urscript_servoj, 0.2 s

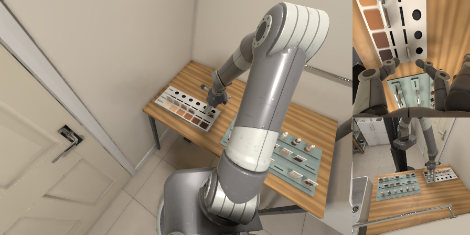R joints 24 35 14 116 -34 26 55, 564 -121 120, 13 -7 -99, 64 -76 14, 40, tips 0 -42 176, 30 125 157, 0 22 179, -30 124 157. Torso joints 797. Base. Camera 10 151 893, 55 -5 -84, -9 -100 0
servoj([0.4136, 0.6193, 0.2365, 2.0314, -0.5942, 0.4580, 0.9512])
rq_move(187)
set_thumb([0.000, -0.042, 0.176])
set_index([0.030, 0.125, 0.157])
set_middle([0.000, 0.022, 0.179])
set_ring([-0.030, 0.124, 0.157])
set_torso([0.797])
set_base([0.000, 0.000, 0.0000])

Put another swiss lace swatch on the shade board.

servoj([0.4281, 0.6470, 0.2598, 2.0072, -0.6331, 0.4979, 0.8397])
rq_move(212)
set_thumb([0.000, -0.029, 0.176])
set_middle([0.000, 0.017, 0.179])
set_base([0.000, 0.000, -0.0002])
